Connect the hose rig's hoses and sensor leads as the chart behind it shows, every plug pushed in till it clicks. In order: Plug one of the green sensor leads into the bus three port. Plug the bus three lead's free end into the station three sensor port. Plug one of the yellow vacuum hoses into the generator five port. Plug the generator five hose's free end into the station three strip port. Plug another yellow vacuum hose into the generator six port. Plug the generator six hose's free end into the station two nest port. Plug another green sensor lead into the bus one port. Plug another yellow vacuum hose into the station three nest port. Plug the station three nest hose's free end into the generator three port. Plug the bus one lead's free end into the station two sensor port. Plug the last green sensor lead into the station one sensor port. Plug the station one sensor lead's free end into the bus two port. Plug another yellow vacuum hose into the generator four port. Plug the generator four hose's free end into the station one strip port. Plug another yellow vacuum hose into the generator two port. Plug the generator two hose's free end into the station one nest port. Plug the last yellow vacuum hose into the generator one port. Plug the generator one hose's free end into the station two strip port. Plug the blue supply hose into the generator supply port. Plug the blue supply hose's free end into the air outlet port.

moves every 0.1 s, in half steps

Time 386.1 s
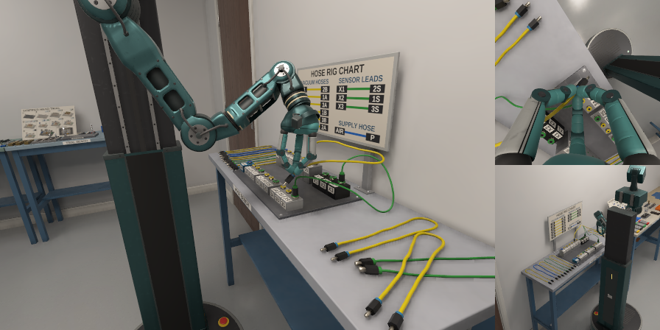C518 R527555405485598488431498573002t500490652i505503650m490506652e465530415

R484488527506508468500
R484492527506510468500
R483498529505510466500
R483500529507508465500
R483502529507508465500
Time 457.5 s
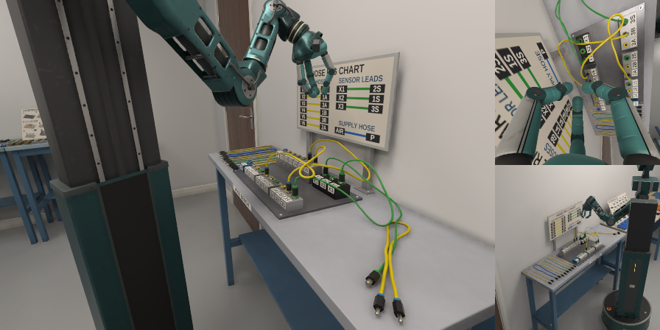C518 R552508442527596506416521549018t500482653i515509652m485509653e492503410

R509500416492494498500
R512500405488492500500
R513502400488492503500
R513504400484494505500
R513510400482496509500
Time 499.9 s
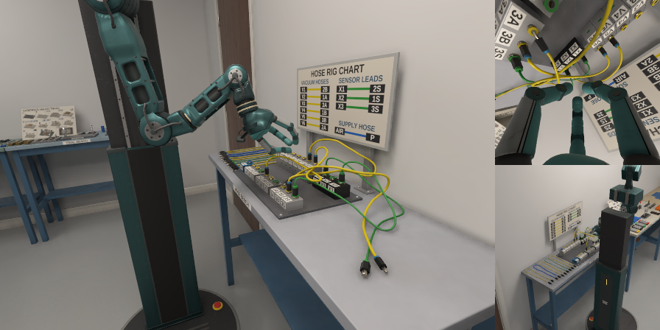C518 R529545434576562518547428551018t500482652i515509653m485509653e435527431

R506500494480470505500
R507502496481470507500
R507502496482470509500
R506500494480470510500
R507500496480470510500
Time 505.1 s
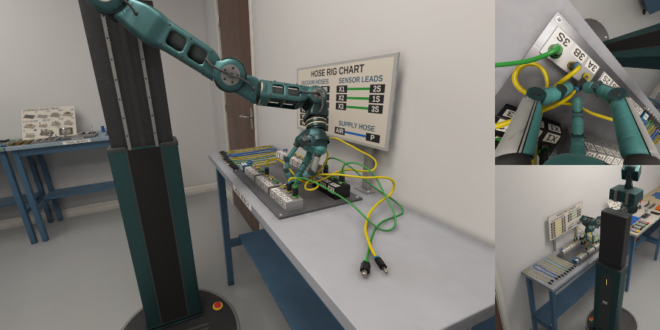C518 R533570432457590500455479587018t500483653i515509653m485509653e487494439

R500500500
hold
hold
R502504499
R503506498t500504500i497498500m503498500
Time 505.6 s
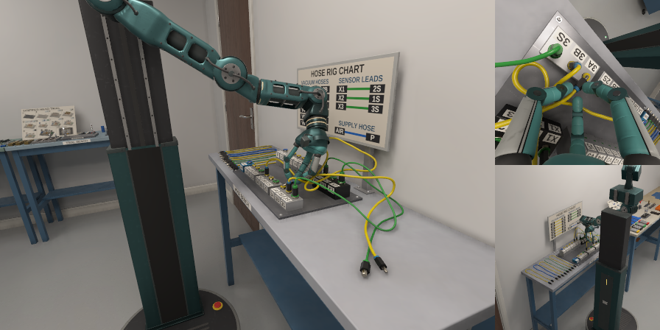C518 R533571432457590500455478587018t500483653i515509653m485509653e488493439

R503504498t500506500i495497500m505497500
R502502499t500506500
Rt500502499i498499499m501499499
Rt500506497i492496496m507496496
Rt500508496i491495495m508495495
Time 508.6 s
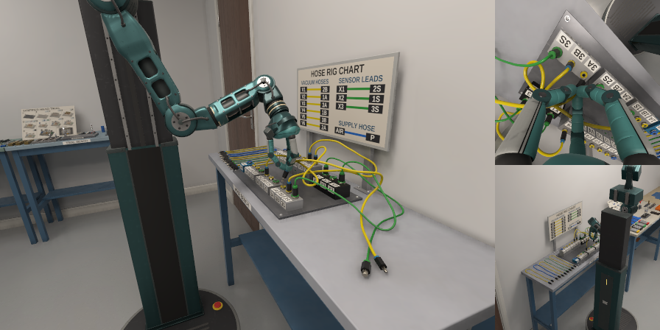C518 R526561432511599498451508587002t500490652i506503650m491505652e449523436

R483500499498500463500
R484502501499500468500
R484504501498500471500
R484504501497500473500
R487504501501500478500
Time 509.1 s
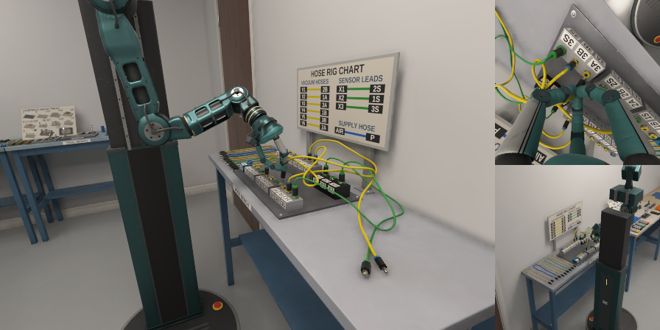C518 R522561432540592496456523587002t500490652i506503650m490505652e430528433

R493502500500500488500
R497500499500500496500
R500500500
hold
R500502500
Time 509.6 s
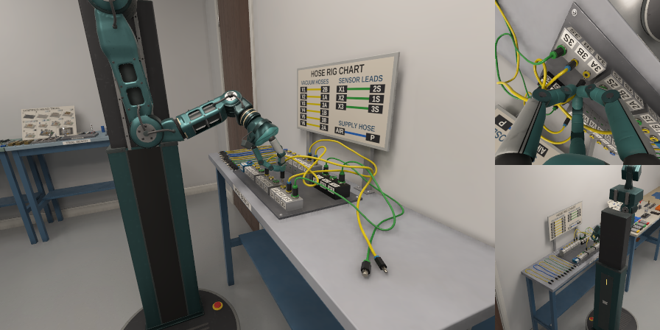C518 R521561432545589496458526587002t500490652i506503650m490505652e426529432

R500506500501500497500
R500512500500500496500
R500514500500500496500
R500512500
R500508500
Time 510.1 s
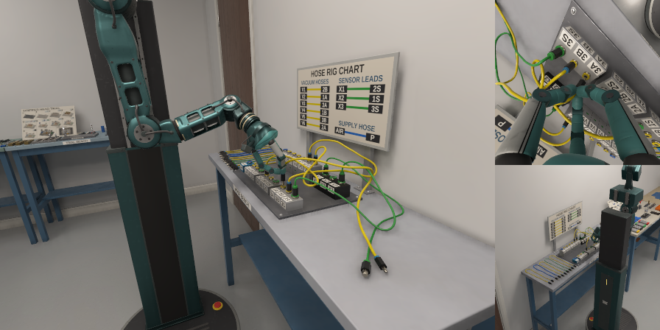C518 R521564432547588496458527587002t500490652i506503650m490505652e424529431

R500508500
R500508500
R500508500
R500508500
R499512498
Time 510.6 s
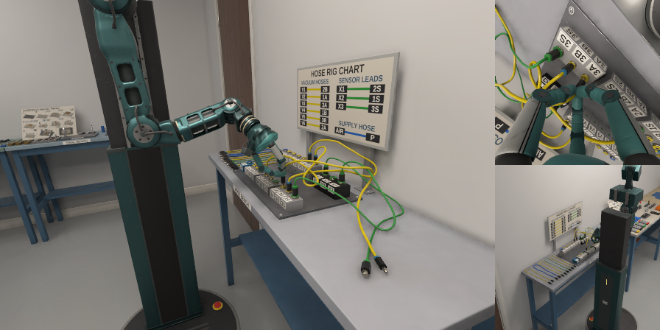C518 R522566432547588496458527587002t500490652i505503650m490505652e424529431

R499514498
R499518498
R500518500
R500516500
hold
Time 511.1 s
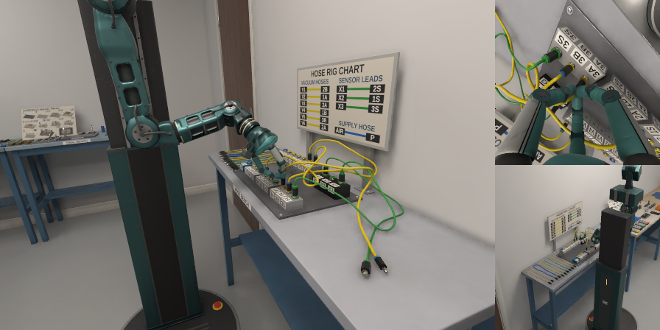C518 R522567432548588496459527587002t500490652i506503650m490505652e424529431

hold
hold
R499506498
R499500498500502504500
R502498499501502516500t500503499i500500499m504498498
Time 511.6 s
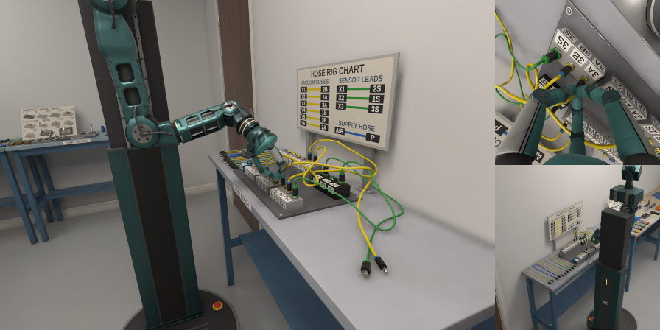C518 R521567432547588496459527587002t500490652i506503650m491505652e424529431

R504498500503500527500t500498499i504503501m500500499
R509496499504498533500t500495500i507504502m497502500
R512494500502498534500m497502500
R513492501501500532500t500497501m497502501
R513492501503500531500t500502501i499499501m501499501
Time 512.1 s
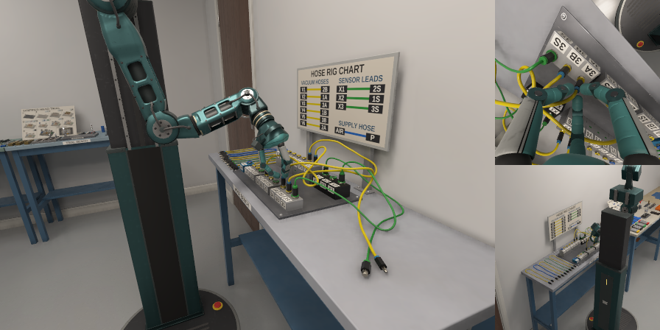C518 R523566432522598498453512587013t500485652i512507652m487507652e439526435

R510494501504500533500t500504498i496498498m505497498
R507494500503500531500t500516492i482489489m519489488
R504496500502498518500t500503499i498499499m503498499
R500500500t500512494i486492491m514492491
R497502499500500500500t500522487i475485480m526485480
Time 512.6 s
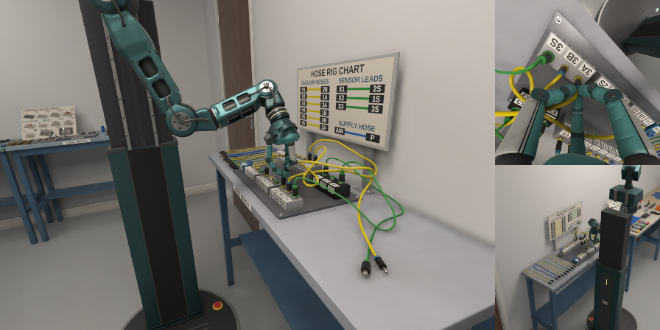C518 R524566432502600500451501587003t500489651i508505651m492505651e451523436

R497504499t500525483i471483474m529483474
R498506501t500523485i473484477m527484477
R498508501t500522486i475485479m526485479
R498514501t500521487i475486480m525486480
R497522499
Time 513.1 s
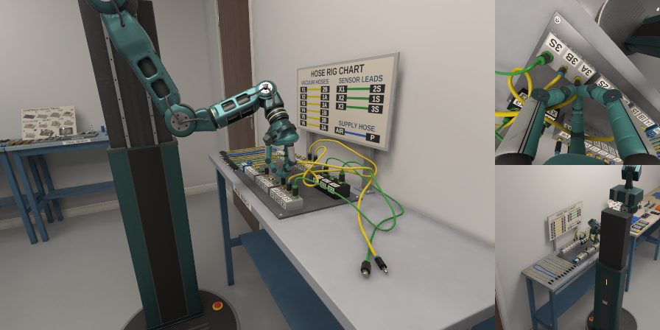C518 R524566432502600500451501587001t500490651i507504650m492504650e451523436

R497526499i476486481m524486481
R497530499t500520488i477487482m523487482
R497532499t500516491i482489487m519489487
R497528499t500512494i486492491m514492491
R496528500t500508497i491495495m509495495
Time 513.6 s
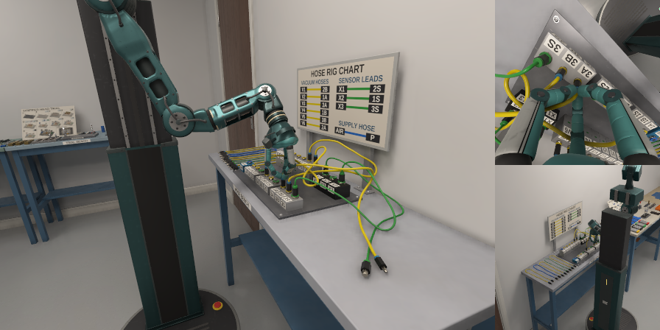C518 R523568432503600500451502587002t500490651i507504650m492504650e450523436

R494528499t500503499i497498499m504498499
R494526499500500504500
hold
Rm504498499
hold
R496524500
R498512501
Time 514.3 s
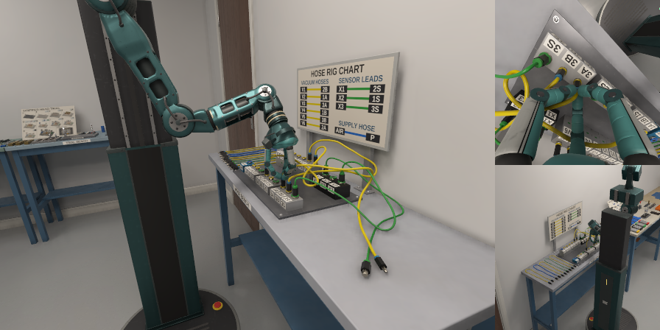C518 R523568432503600500451502587003t500489651i508505650m492505650e450523436

R502500499
R502498499t500501500i499499500m501499500
R500496500t500497501i503502501m497502501
R493488500t500494501i506504502m494504502
R486478500t500494501i507504502m493504502
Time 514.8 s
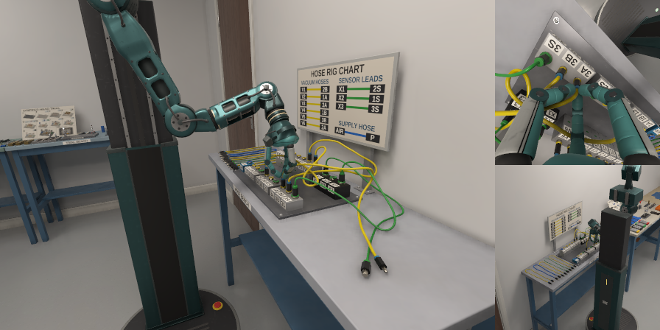C518 R523567432501600500451501587006t500487652i509505651m490506651e450523436

R478464499500500496500
R475452501501500490500t500499500m498501500
R471440502499500484500
R467432500500500481500
R467428500500500481500
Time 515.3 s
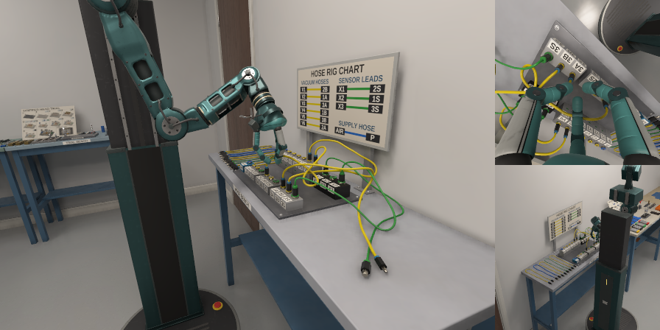C518 R516553433512599500452506587018t500483652i516509653m485509652e443525435

R469432500499500484500i499500500
R481456500501500490500
hold
hold
hold
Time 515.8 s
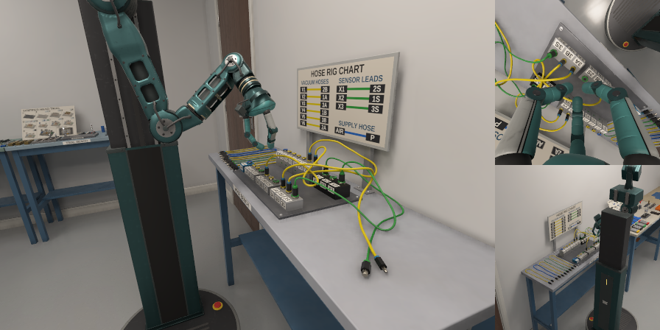C518 R512543433520598500452510587018t500483652i515509653m485509652e440526435

hold
hold
R498482501492502498500
R499462503484502493500
R500454504479500492500
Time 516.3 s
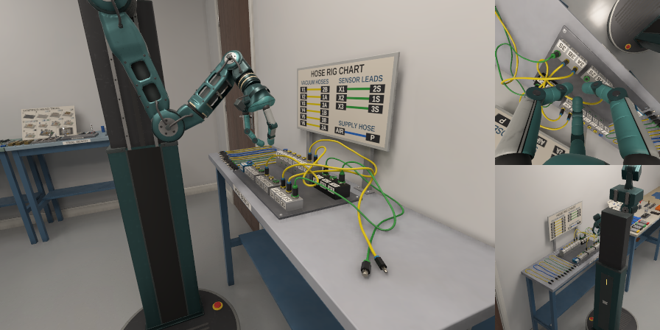C518 R512539432522597495453516587018t500483652i515509653m485509652e441526436

R499454503476498491500
R499452503473500491500
R499450503470500490500
R499452503473500491500
R499454503476500491500
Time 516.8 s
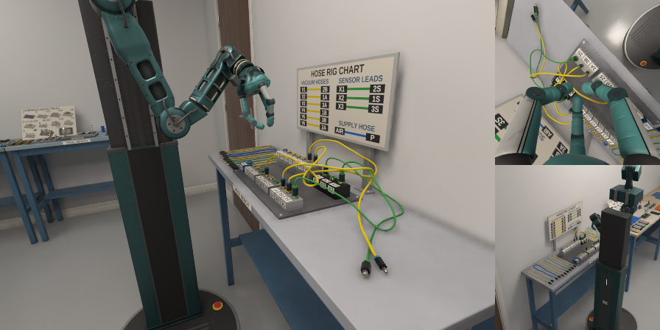C518 R512526433530591472455540580018t500483652i515509653m485509652e443525441

R498456501479500492500
R500460500482500494500
R500476500489500497500
R500492500
hold
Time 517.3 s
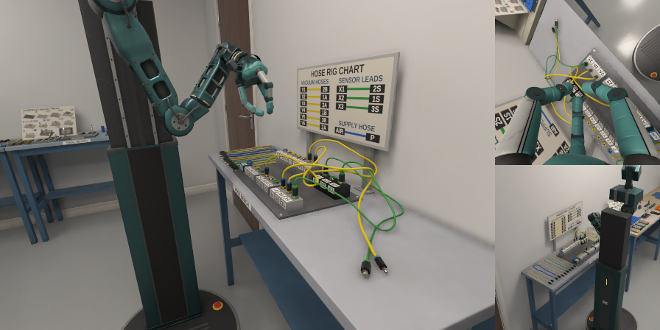C518 R512518432534585460457552574018t500483652i515509653m485509652e444524445

hold
R500504500
R500516500e500516500
R500530500e500532500
R500544500e497542499
R500550500e493544497
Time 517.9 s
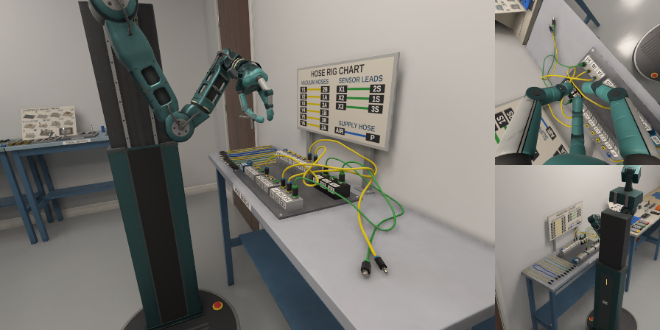C518 R512524433534585460457552574018t500483652i515509653m485509652e444529444

R500550500e493544497
R500542500e499542498
R500540500e500542500
R500540500e500542500
R500540500e500542500
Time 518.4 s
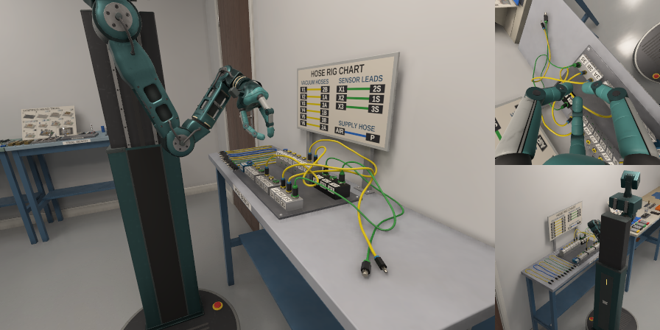C518 R512536433534585460457552574018t500483652i515509653m485509652e443541444

R500540500e500542500
R500534500e504540502
R500520500e508532505
hold
hold
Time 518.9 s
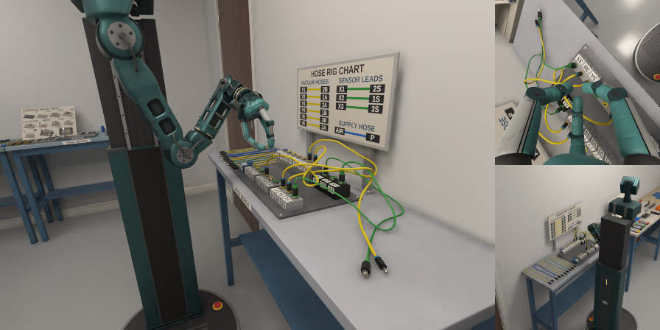C518 R513543433534585460457552574018t500483652i515509653m485509652e444549445

hold
hold
hold
R499490498505502492500
R499480498509506485500
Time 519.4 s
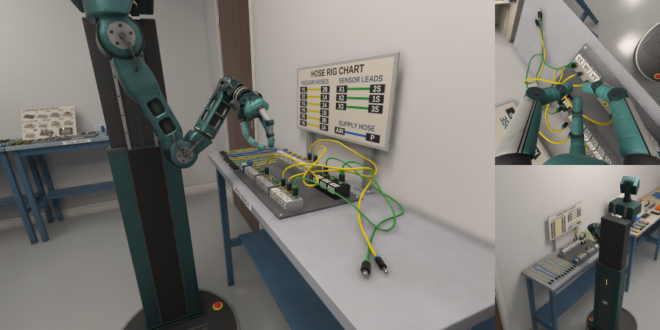C518 R512542432536585461458552575018t500483652i515509653m485509652e444549445

R501472494513508480500
R505472490516508476500
R511476479519510474500
R515482474521510473500
R517486471521510473500
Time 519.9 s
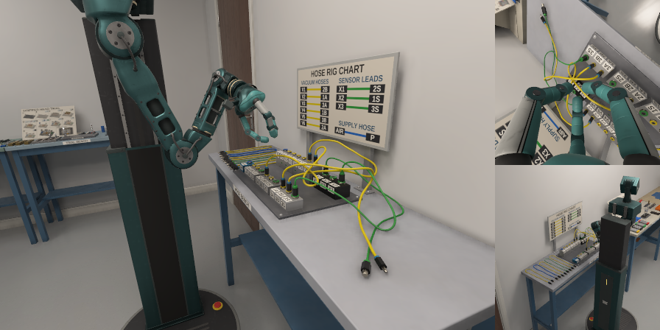C518 R515536429551581471476546585018t500483652i515509653m485509652e445549443

R517492471521510473500
R516494473522510472500
R515496474522510472500
R515498474521512473500
R515500474521512473500
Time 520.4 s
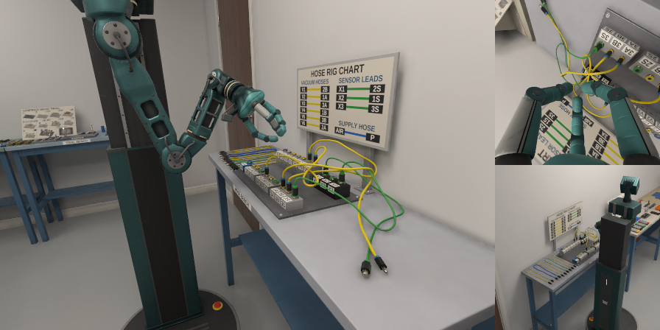C518 R520534422568570480495532595018t500483652i515509653m485509652e441551437

R516500476524510474500
R516500476524510474500
R514500477524510474500
R512502478524512474500
R512502478525512475500
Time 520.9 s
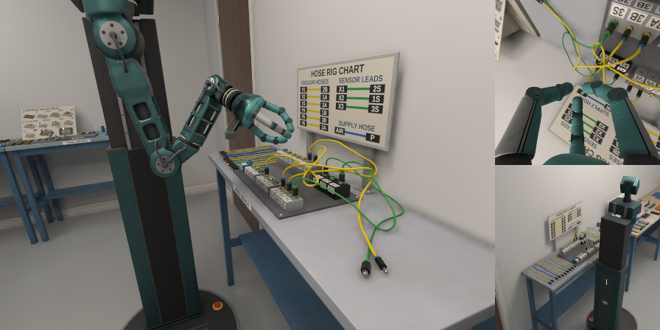C518 R524533416582555487510509599018t500483652i515509653m485509652e435552433

R514502477525512475500
R515502479525512475500
R513504480523512476500
R512506481524512478500
R512506481526512477500
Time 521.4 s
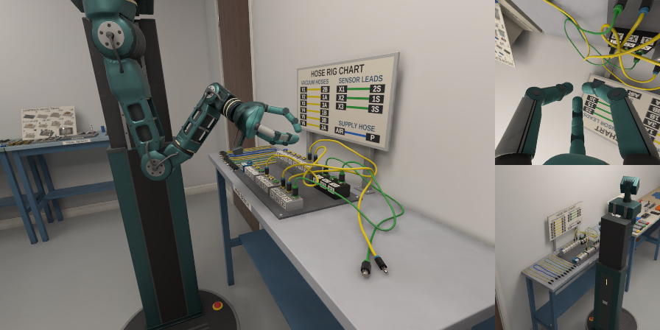C518 R528534411591540488519486597018t500483652i515509653m485509652e430553431

R512504481526512477500
R512506481526512477500
R513506483526512477500
R513506483527512479500
R513506483527514479500
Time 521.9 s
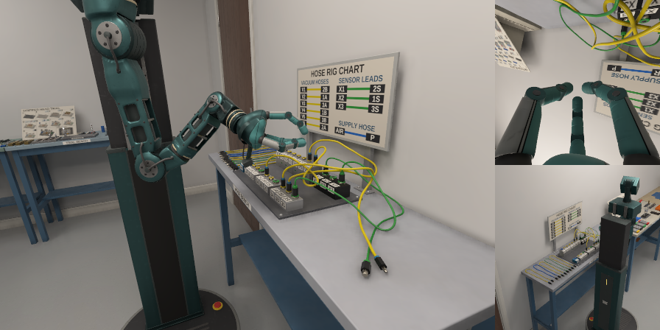C518 R532535405596522484524456587018t500483652i515509653m485509652e427554430

R513508483527514479500
R513508483527514479500
R511508484526514481500
R512506485526514481500
R512506485528514480500
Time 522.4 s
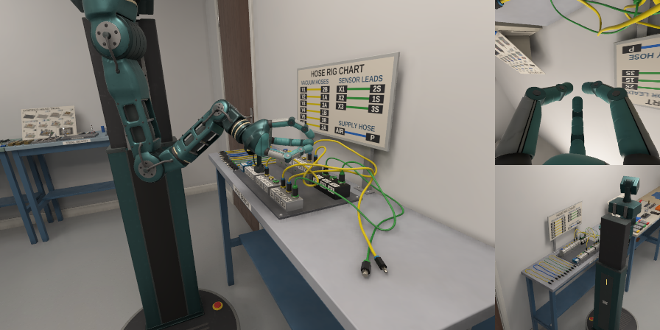C518 R535536400597508475523432570018t500483652i515509653m485509652e427554430

R511508484528516480500
R511510484526516481500
R512510485526516481500
R512508485526516481500
R513508487527516483500
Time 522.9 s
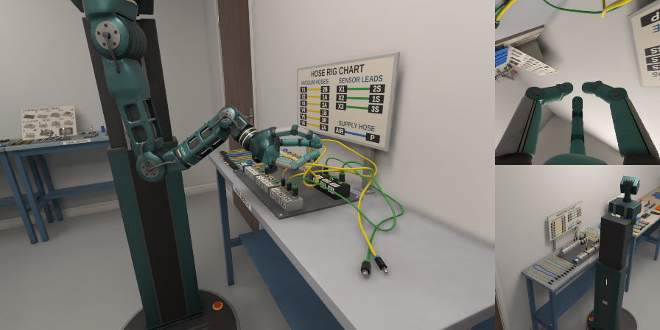C518 R538539396592498462518414547018t500483652i515509653m485509652e429553429

R511510488527516483500
R510510486529516482500
R510510486527516483500
R512508485527518483500
R513510487527518483500
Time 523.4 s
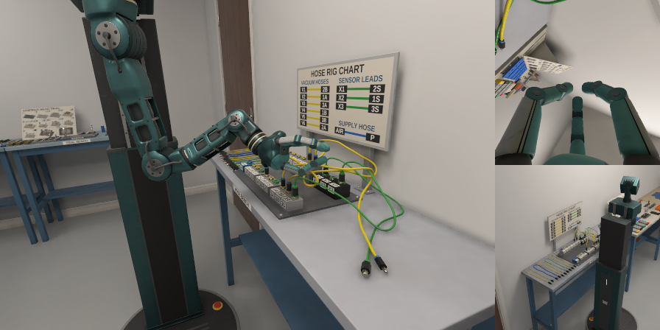C518 R541541392584495447508403521018t500483652i515509653m485509652e433553429

R511512488528518485500
R510510486528518485500
R510510486528518485500
R512510485527518486500
R513510487528518488500
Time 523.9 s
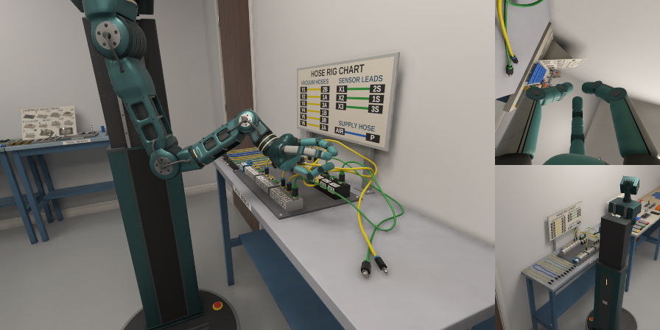C518 R544544388574499432495400495018t500483652i515509653m485509652e440552429

R511510488528518488500
R511510488529520486500
R510510486528520485500
R510512486528520488500
R512512485528520488500
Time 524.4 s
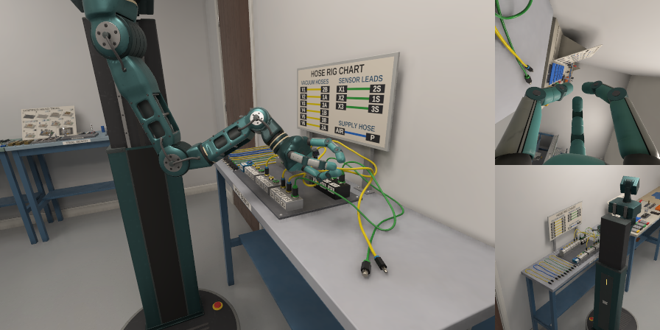C518 R547547384560510421479406472018t500483652i515509653m485509652e447549428

R513512487528520488500
R513512487527520490500
R510510486527520490500
R510510486529522489500
R512512485529522489500
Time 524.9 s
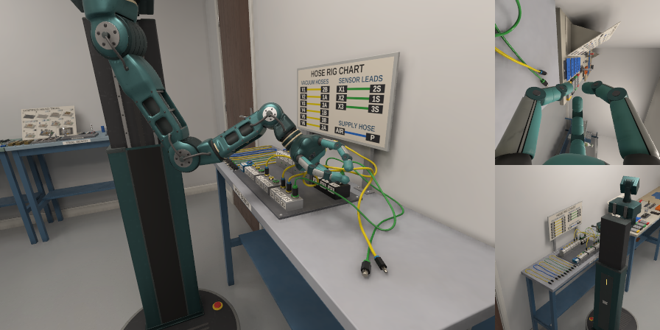C518 R549551380546525415463419456018t500483652i515509653m485509652e455546427

R512512485527522490500
R512512485527522490500
R511512484527522490500
R513512483528522492500
R514514484528522492500
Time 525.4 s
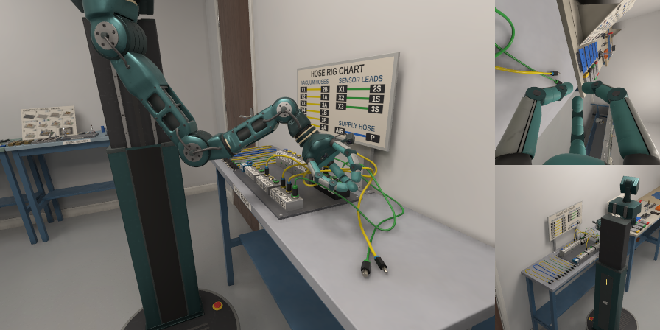C518 R552555376531544415446435447018t500483652i515509653m485509652e464541424

R513514483528522492500
R513514483528522492500
R513514483528522492500
R513516483528524492500
R513518483527524495500
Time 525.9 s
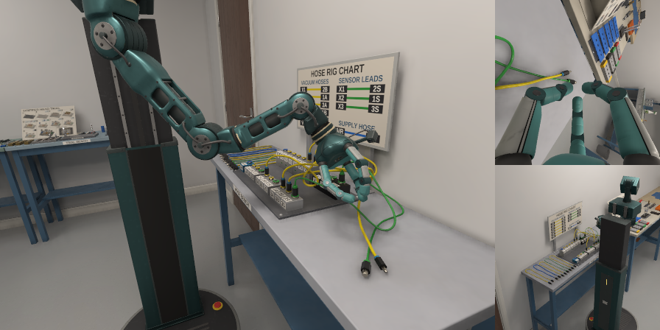C518 R555559372518561423431452446018t500483652i515509653m485509652e472535419

R513518480526522496500
R513518483525520494500
R511518484523518495500
R511522484517514497500
R511528484512510497500
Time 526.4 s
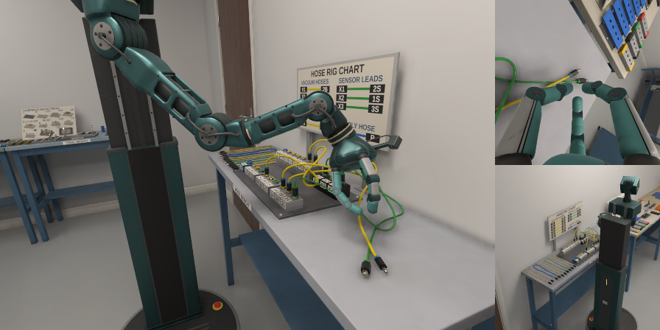C518 R559565367507577437419467452018t500483652i515509653m485509652e478528413

R509540487506506499500
R506546491
R502530496
R502510499
hold
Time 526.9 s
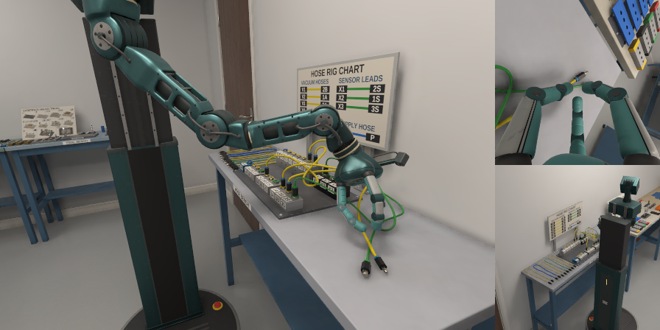C518 R560573365505579438417469453018t500483652i515509653m485509652e479527412

hold
R499514487t500502500i498499500m502499500
R500530474503502501500t500503499i496498498m503498499
R502538466503504501500t500507497i490494495m509495496
R503540467500504500500t500501499i498499499m501499499
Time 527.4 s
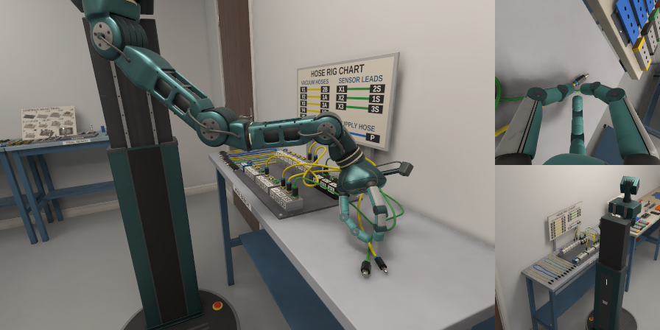C518 R560579361504579439417469454009t500486651i511506651m489507651e481524409

R501540478t500504498i494497497m506497497
R500536488t500497502i505503503m496502503
R500528496t500501500i498499500m502499500
R499522498t500503499i495497498m504498498
R497524499t500502499i496498498m503498499
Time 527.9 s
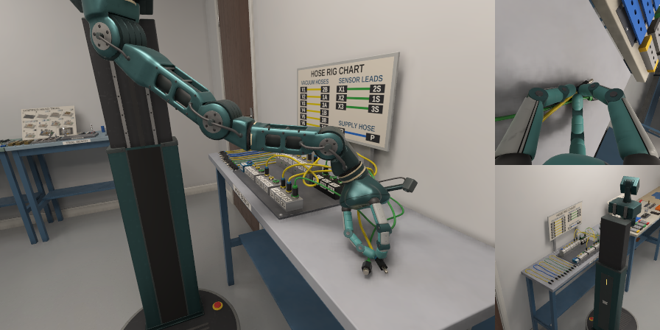C518 R561585358505578438416470455005t500489651i510506651m491505650e483520407

hold
hold
hold
hold
hold
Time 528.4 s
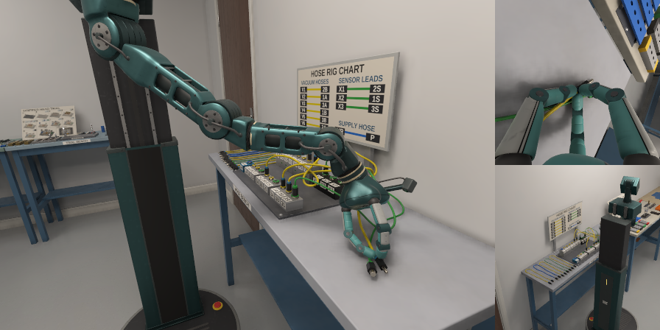C518 R561585358505578438416469455005t500490650i510506650m491505650e483520407

R499516498
R499504498
R499494498
R499484498
R497474499t500501500i497498499
